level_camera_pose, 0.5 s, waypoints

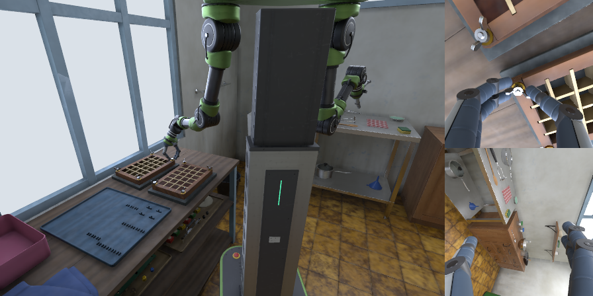R 822 249 1342, 71 28 65, 21 -96 19, 126, tips 0 -75 146, 12 74 147, -12 74 147. L -329 643 1317, 0 100 0, -87 0 -49, 21, tips 0 20 145, 12 -19 147, -12 -19 146. Base. Camera 721, 0 40 92, 100 1 0
R706562585571528565521404519126t500500500i500500500m500500500 L418661579500600500413500451021t500500500i500500500m500500500 B500500500

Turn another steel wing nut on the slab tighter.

R705562585 L418658579500600500420500440026t500503500i500498500m500498500
